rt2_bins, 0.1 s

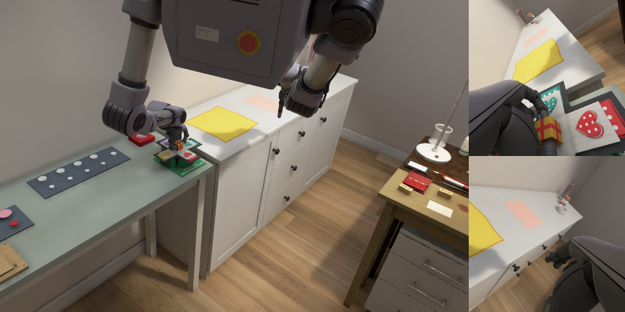R 623 -14 195, 0 0 -100, 100 0 0, 96, tips 15 -12 123, 26 105 124, 5 106 125, -16 106 122, -40 102 103. L 341 322 60, 0 0 -100, -100 6 0, 14, tips 16 -25 109, 22 -63 110, 5 -45 63, -12 -42 56, -28 -40 51. Base. Camera -777 -267 872, 80 25 -55, 36 -93 10

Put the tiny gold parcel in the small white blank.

0 128 128 128 128 128 128 0 128 128 128 128 128 128 128 128 128 128 128 128 128 128 128 128 128 128 128 128 128 215 128 128 128 128 127 128 128 128 128 128 128 128 128 128 128 128 128 128
